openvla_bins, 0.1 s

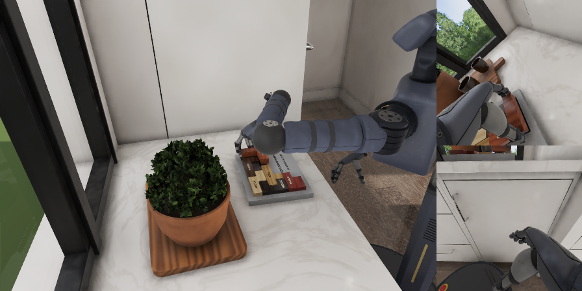R 571 155 1451, -3 100 -6, -99 -2 15, 96, tips 15 -12 123, 21 106 124, 4 106 125, -13 107 122, -28 104 102. L 131 13 1277, 8 85 52, 99 -15 8, 84, tips 16 3 125, 24 -95 126, 7 -96 126, -10 -42 56, -22 -41 51. Base. Camera 1649, -6 -84 -53

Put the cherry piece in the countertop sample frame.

128 128 128 128 128 128 255 128 128 128 128 128 128 128 128 128 128 128 128 128 128 128 128 130 128 128 128 128 183 128 128 128 128 128 128 128 128 128 128 128 128 128 128 128 128 128 128
